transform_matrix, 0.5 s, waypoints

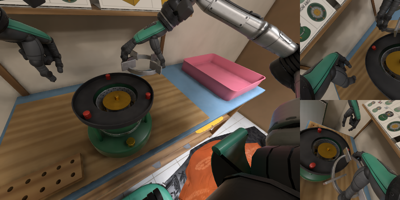R 468 -205 268, 0 1 -100, 53 85 1, 96, tips 16 -24 117, 21 118 117, 4 119 118, -12 116 117, -28 109 99. L 498 58 275, -1 0 -100, -94 34 1, 17, tips 15 -25 124, 15 -69 126, 6 -43 74, -10 -40 66, -21 -39 60. Base. Head -29 37. Camera 141 -40 452, 60 -38 -70, -47 -88 7
right matrix: -0.846 0.533 0.002 0.468 0.532 0.846 0.009 -0.205 0.003 0.009 -1.000 0.268; gripper: 0.096; thumb: 0.016 -0.024 0.117; index: 0.021 0.118 0.117; middle: 0.004 0.119 0.118; ring: -0.012 0.116 0.117; little: -0.028 0.109 0.099
left matrix: -0.342 -0.940 -0.006 0.498 -0.940 0.342 0.004 0.058 -0.001 0.007 -1.000 0.275; gripper: 0.017; thumb: 0.015 -0.025 0.124; index: 0.015 -0.069 0.126; middle: 0.006 -0.043 0.074; ring: -0.010 -0.040 0.066; little: -0.021 -0.039 0.060
base: 0.000 0.000 0.000
head: -0.500 0.649

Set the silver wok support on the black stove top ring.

right matrix: -0.730 0.683 0.008 0.416 0.683 0.730 0.018 -0.091 0.007 0.018 -1.000 0.253; thumb: 0.013 -0.017 0.119; index: 0.020 0.101 0.123; middle: 0.005 0.109 0.120; ring: -0.011 0.107 0.120
left matrix: -0.342 -0.940 -0.006 0.499 -0.940 0.342 0.006 0.057 -0.003 0.008 -1.000 0.276; thumb: 0.015 -0.024 0.124; index: 0.015 -0.069 0.125
base: 0.000 0.000 -0.001
